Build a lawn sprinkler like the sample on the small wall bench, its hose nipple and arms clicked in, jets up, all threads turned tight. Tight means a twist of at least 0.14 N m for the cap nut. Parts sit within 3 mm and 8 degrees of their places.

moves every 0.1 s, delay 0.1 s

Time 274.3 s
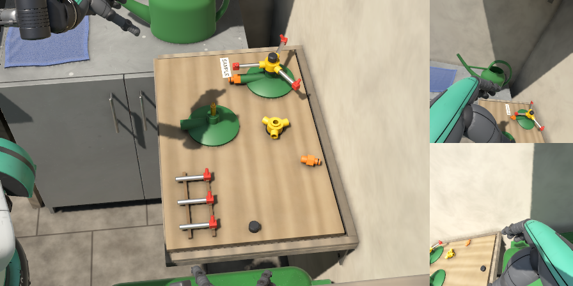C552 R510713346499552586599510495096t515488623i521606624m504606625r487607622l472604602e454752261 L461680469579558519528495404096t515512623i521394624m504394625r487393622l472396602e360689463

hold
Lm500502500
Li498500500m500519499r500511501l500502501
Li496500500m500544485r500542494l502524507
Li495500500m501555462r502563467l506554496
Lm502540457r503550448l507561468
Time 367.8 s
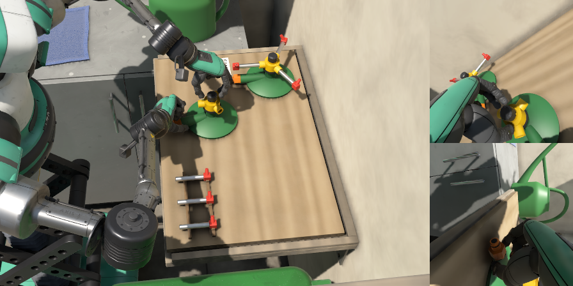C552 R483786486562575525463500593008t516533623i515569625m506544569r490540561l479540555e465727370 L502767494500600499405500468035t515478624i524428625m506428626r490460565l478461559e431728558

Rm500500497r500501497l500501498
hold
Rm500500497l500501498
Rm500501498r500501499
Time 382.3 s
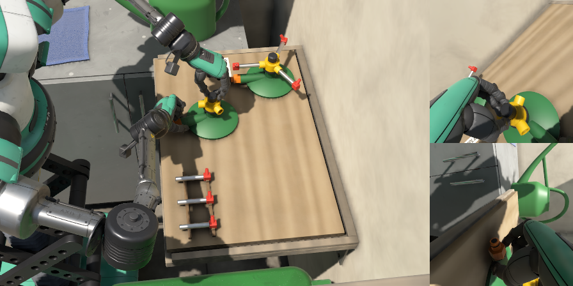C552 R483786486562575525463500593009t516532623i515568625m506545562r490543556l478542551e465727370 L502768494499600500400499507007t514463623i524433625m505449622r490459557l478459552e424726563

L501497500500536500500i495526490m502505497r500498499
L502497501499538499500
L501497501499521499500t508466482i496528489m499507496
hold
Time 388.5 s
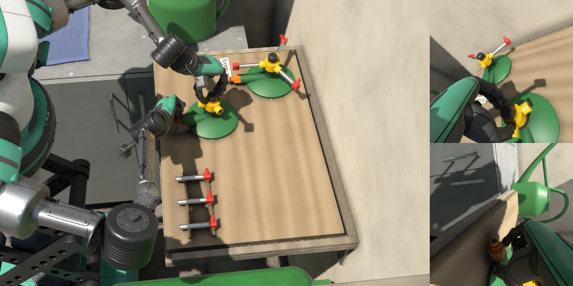C552 R483786486562575525463500593009t515533623i516568625m506545562r490543556l478542551e465727370 L501768493500600500418499442032t515477624i524430626m506429626r490460566l479461560e437729553

L500500498500501500500t500495500i500502499m500505500
Lm500505500
Lt500496500m500506500
L499499500500501500500t500501500m500506500
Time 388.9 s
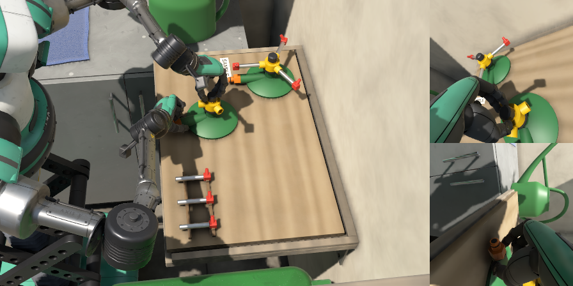C552 R483786486562575525463500593009t515533623i516568625m506545562r490543556l478542551e465727370 L501768493500600500418499443021t515471625i524433626m506437626r490460566l479461560e438729552

Lt501484495i499510497m500508496r500500499l500500499
Lt503471488i498517495m499512493r500500497l500500497
L500500499500501500500t504465484i497520494m499516491l501500497
L500499500t504471487i497518494m499512494r500500497
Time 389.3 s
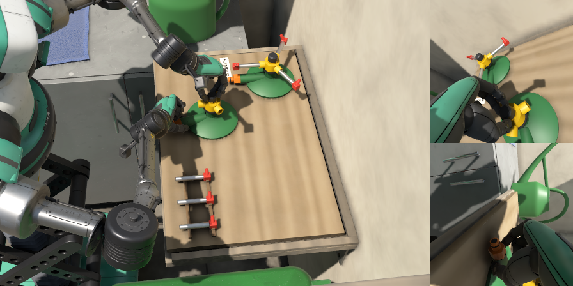C552 R483786486562575525463500593009t515533623i516568625m506545562r490543556l478542551e465727370 L501768493499600500417499444015t515467624i525434625m506441624r490460565l479461558e437729553

Li496519494r500500497l501499498
Lm500510495l500500498
Lt505471487i496520493r500500497l500500498
Lt505470487r500500497l500500498
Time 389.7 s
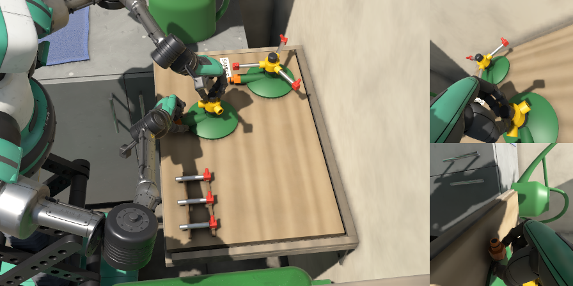C552 R483786486562575525463500593009t515532623i516568625m506545562r490543556l478542551e465727370 L501768493500600500417500444013t514466623i524433626m505443624r490460561l479460555e437729553

hold
L500499499500504500500t505464482i496524491m500513494r500499497l500499498
Rt501517495 L501498500500524500500t506461478i496527489m500515492l500499498e483493516
L502497501500542500500
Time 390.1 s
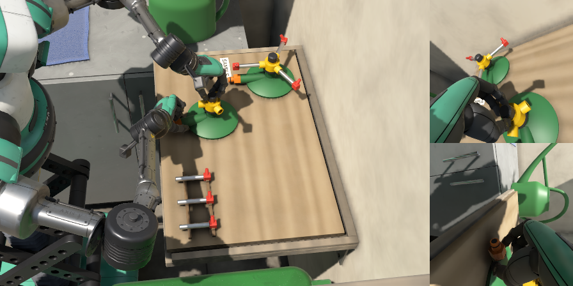C552 R483786486562575525463500593009t515532623i516568625m506545562r490543556l478542551e465727370 L501768493500600500416500446013t515466624i524433626m506443624r490460558l479460553e437729553

L501497501500532499500t504465481i497525490m498510494r500499499l500499499
Lt503461479i496527489m497510495l500499499
L500498500500502499500t503462479i496530488m499497503r499499499
L501498500t502464480i497529488m500503498r499499499
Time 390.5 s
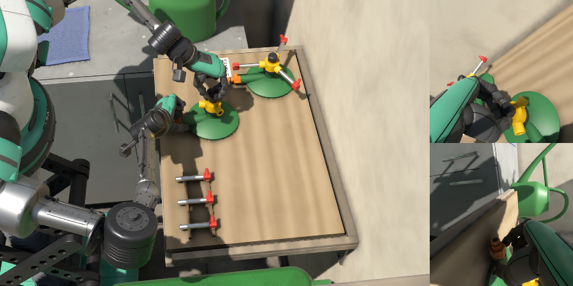C552 R483786486562575525463500593009t516533624i515569625m506545562r490543556l478542551e465727371 L501768493500600500401500484006t518464623i523431626m506455618r490459557l478458551e428727560

L501498500499502500500r499498499
L501497500499510501500
L500497501499517501500t504464480i498530488m499501499r500499500
L500497501500513500500m500498502
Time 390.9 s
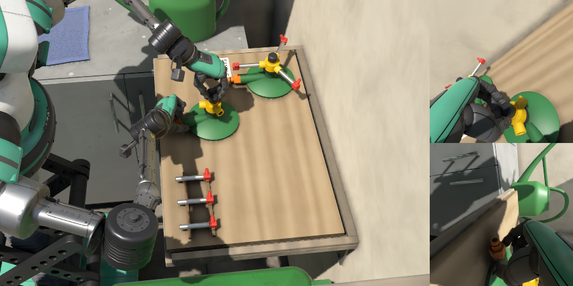C552 R483786486562575525463500593009t516533624i515569625m506545562r490543556l478542551e465727370 L502768493500600500400500491005t516464623i521431626m506457616r490457556l478458551e427726561

Lt503462479i495533487m500503500
Lt504473484i489518494m499507498
L498501498t502489494m500508496
Li497513495m500506497
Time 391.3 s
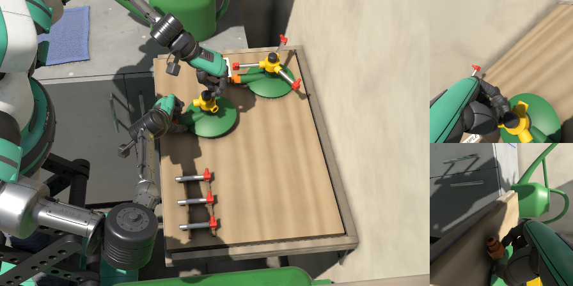C552 R482786486561575525462500593009t516533624i516569625m506545562r490543556l478542551e465727370 L502767494500600500400501502000t515437611i523449621m504457618r490457556l478458551e425726562

hold
L499500499t501502502i498507497m500498501r500501502l500501501
L500498500t499524510i500492501m501481506r500501504l501501503
L500498500t499541512i501482502m501469508r500503507l501502507
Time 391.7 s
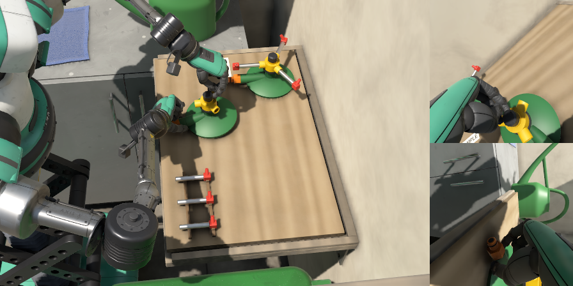C552 R482786486561575525462500593009t516533624i516568625m506545562r490543556l478542551e465727370 L503766494500600500400500502000t516437612i523446623m505458617r490457556l478458551e425726562

Lt498544512i501481501r500502507l500501504
Lt498540511i500486501m501476506r500501505
Lt499534507l500500502
Lt501535506r500500502
